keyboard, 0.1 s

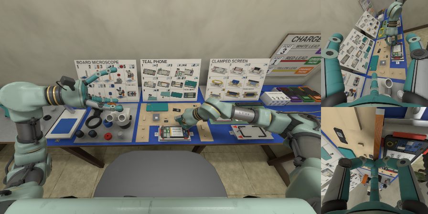R 112 536 355, -42 85 31, -51 6 -86, 0, tips 0 -8 134, 7 5 133, -4 2 133. L -169 268 302, 90 26 36, 38 -3 -92, 142, tips 0 82 147, 71 -41 147, -71 -41 147. Base. Head 0 49. Camera 599, 0 75 66, 100 0 0

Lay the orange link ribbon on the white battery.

R> a13 f5 s9 k4 l5
